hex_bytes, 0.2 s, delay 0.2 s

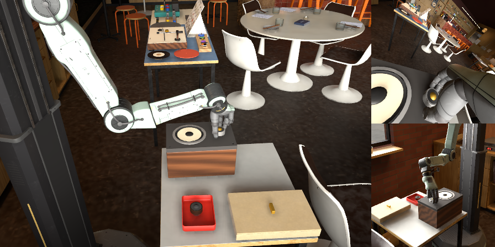R 128 761 1125, 1 100 0, 43 0 90, 55, tips 20 19 148, 30 93 150, 9 93 150, -13 48 79. Base. Camera 942, -1 54 84, 100 2 0

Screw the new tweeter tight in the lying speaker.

7F88068047F78044C986F800800800800800800800800800800800800800800800
